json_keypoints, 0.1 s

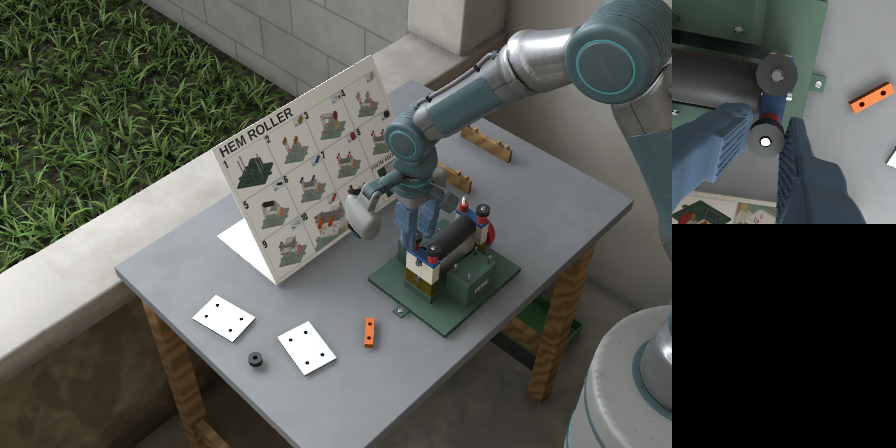R 521 137 152, -1 0 -100, 1 100 0, 25. Base. Camera -177 817 1189, 56 -42 -72, -62 -78 -3
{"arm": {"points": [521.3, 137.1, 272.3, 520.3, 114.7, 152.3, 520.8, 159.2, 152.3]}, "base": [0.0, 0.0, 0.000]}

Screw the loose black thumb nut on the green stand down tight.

{"arm": {"points": [527.6, 136.8, 271.9, 516.2, 111.8, 151.9, 539.0, 161.5, 151.9]}, "base": [-0.1, -0.1, 0.000]}
